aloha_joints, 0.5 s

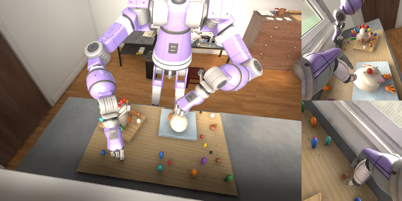R joints 78 37 -77 69 61 -41 13, 620 -185 83, 2 -2 -100, 92 40 1, 29, tips 15 16 125, 15 77 125, 6 44 74, -10 40 66. L joints 58 39 -46 111 67 -76 -6, 428 71 168, -12 0 -99, -50 86 6, 9, tips 15 -29 124, 15 -64 126, 7 -44 75, -10 -40 66. Torso joints 498. Base. Camera 911 -11 728, -69 -10 -72, -14 99 0
[1.006, 0.677, -0.803, 1.930, 1.172, -1.322, -0.099, 0.10, 0.015, -0.029, 0.124, 0.015, -0.064, 0.126, 0.007, -0.044, 0.075, -0.010, -0.040, 0.066, 1.357, 0.650, -1.339, 1.206, 1.066, -0.711, 0.219, 0.30, 0.015, 0.016, 0.125, 0.015, 0.077, 0.125, 0.006, 0.044, 0.074, -0.010, 0.040, 0.066, 0.498, 0.000, 0.000, 0.000]

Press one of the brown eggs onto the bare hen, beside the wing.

[1.006, 0.677, -0.803, 1.928, 1.173, -1.321, -0.101, 0.10, 0.015, -0.029, 0.124, 0.015, -0.064, 0.126, 0.006, -0.043, 0.074, -0.010, -0.040, 0.066, 1.342, 0.602, -1.328, 1.091, 1.133, -0.681, 0.140, 0.30, 0.015, 0.017, 0.124, 0.015, 0.077, 0.125, 0.006, 0.044, 0.074, -0.010, 0.040, 0.066, 0.498, 0.000, 0.000, 0.000]
